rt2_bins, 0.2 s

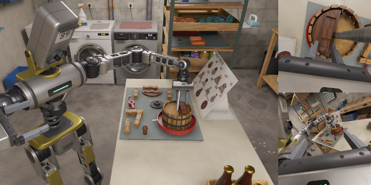R 320 -214 413, 8 99 -7, 96 -9 -25, 110. L 443 511 134, 20 -26 -94, -79 -62 0, 37. Base. Camera 915 -430 836, -54 65 -53, 77 64 0

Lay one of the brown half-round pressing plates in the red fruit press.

0 128 128 128 128 128 128 0 124 130 143 128 128 131 169 128 128 128
